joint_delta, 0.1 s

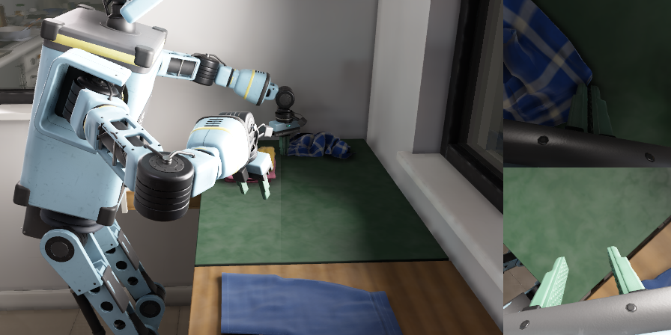R joints 83 60 -75 133 72 -70 14, 388 -173 970, 22 36 -91, 85 -53 0, 50. L joints 83 54 -85 57 86 -69 -56, 532 513 814, 1 -1 -100, -86 -51 -1, 3. Torso joints 475. Base. Camera 328 -1394 1533, 4 92 -38, 100 -4 0

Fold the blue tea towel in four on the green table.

R500500500501500500500500 L515509514503511480488503 B500500500
